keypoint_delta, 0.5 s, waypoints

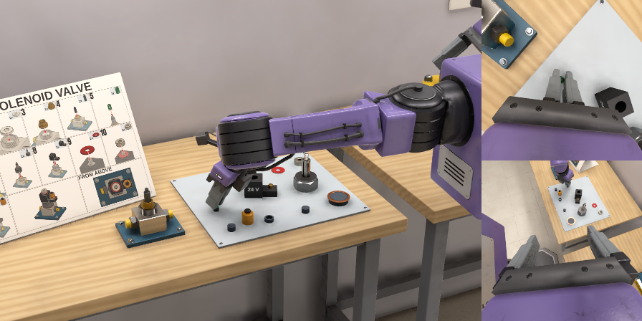R 420 609 1548, -74 67 -5, -18 -14 97, 94. L -73 908 1561, -38 89 26, 57 0 82, 11. Base. Camera 1782, -1 46 89, 100 2 0

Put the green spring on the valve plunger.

R500500500500500500500500500 L483449491497500496503500503 B500500500
